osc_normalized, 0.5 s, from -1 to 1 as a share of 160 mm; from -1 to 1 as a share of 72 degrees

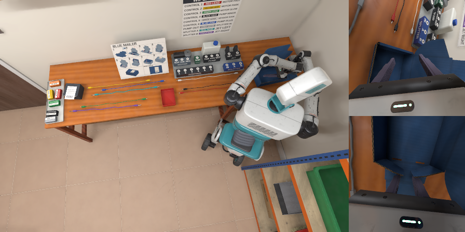R 652 -119 816, 4 3 -100, 76 64 5, 40. L 513 71 914, 15 62 -77, 36 69 63, 86. Base. Camera -551 351 2217, 28 14 -95, 44 -90 0

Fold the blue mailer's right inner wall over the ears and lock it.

[0.000, 0.000, 0.000, 0.000, 0.000, 0.000, 0.38, -0.264, 0.011, -0.043, -0.433, -0.244, 0.465, 0.45, 0.000, 0.000, 0.000]
